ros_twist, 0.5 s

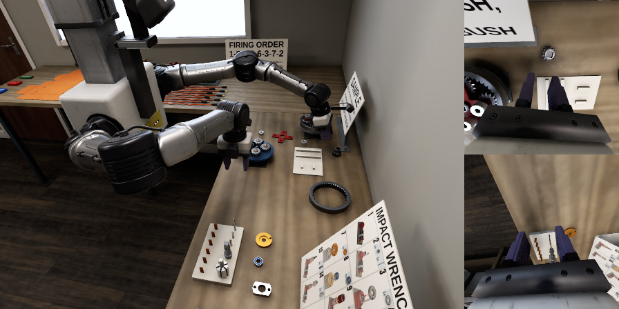R 448 -129 179, 0 0 -100, 100 1 0, 47. L 738 205 86, 31 -2 -95, -20 -98 -4, 27. Base. Camera 623 -770 727, -22 76 -61, 97 22 -8

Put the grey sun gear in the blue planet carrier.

right_twist: {linear: {x: 0.000, y: 0.000, z: 0.000}, angular: {x: 0.00, y: 0.00, z: 0.00}}
right_gripper: {position: 0.047}
left_twist: {linear: {x: 0.061, y: -0.028, z: -0.030}, angular: {x: -0.07, y: -0.04, z: 0.18}}
left_gripper: {position: 0.027}
cmd_vel: {linear: {x: 0.000, y: 0.000}, angular: {z: 0.000}}
